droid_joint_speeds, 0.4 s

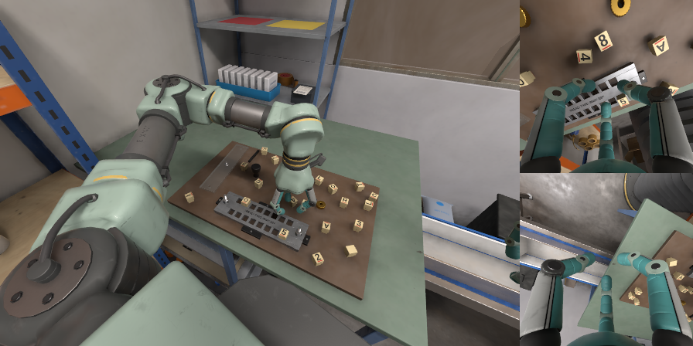R joints 108 43 -96 106 -113 113 112, 474 -213 1083, 0 0 -100, -5 100 0, 38, tips 0 -27 147, 23 14 147, -23 14 147. L joints 95 48 -96 122 -119 103 -35, 413 201 984, -1 -2 -100, 22 -98 2, 38, tips 0 27 147, 24 -13 147, -23 -14 147. Torso joints 392. Base. Head 38 43. Camera 92 51 1431, 57 45 -69, 62 -79 0

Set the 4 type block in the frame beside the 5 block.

[0.00, 0.00, 0.00, 0.00, 0.00, 0.00, 0.00, 0.73, 0.000, 0.000, 0.000, 0.000, 0.000, 0.000, 0.000, 0.000, 0.000, 0.18, -0.10, -0.27, -0.37, 0.16, -0.18, -1.92, 0.73, 0.000, 0.000, 0.000, 0.000, 0.000, 0.000, 0.000, 0.000, 0.000, 0.000, 0.000, 0.000, 0.000, 0.00, 0.00]
